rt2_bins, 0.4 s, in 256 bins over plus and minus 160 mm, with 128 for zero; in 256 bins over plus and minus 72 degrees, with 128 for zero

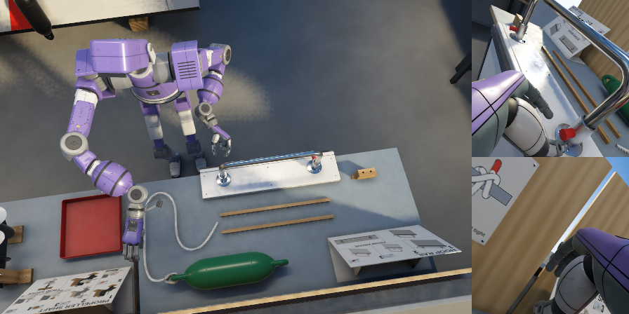R 744 -88 288, 56 -14 -82, 79 -19 58, 45, tips 15 17 124, 21 77 125, 4 77 125, -13 78 121. L 318 263 100, 85 -25 -46, -23 -97 10, 21, tips 15 -22 124, 15 -72 126, 6 -44 72, -10 -41 66. Base. Camera 971 294 1689, -37 2 -93, 14 99 -3

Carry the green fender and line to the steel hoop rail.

0 149 132 121 128 128 126 135 128 128 128 128 128 128 128 128 128 128 128 128 118 128 153 132 122 102 201 128 128 128 128 128 128 128 128 129 128 128 128 128 128 128
